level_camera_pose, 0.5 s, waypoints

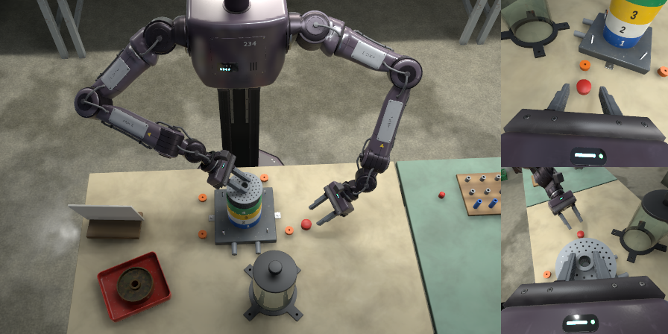R -20 1423 848, 74 64 -20, -26 0 -96, 31. L 222 1581 825, -72 64 -27, -35 0 94, 54. Base. Camera 1643, 0 84 54, 100 0 0
R495856462574564480474500404031 L556895456428564473465500594054 B500500500

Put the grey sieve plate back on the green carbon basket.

R495856462574564480474500404000 L555895456428564473465500594054
